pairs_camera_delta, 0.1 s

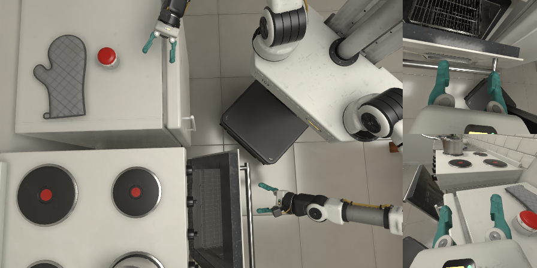R -131 -247 859, -31 95 9, -91 -27 -31, 72. L 208 221 956, -75 -1 66, 9 -99 9, 72. Camera 1796, -1 -13 -99

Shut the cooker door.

R: position x=+0 y=+0 z=+0 rotation rx=-0.1 ry=+0.0 rz=+0.0 | L: position x=+9 y=-14 z=+53 rotation rx=-1.5 ry=+9.5 rz=-4.7
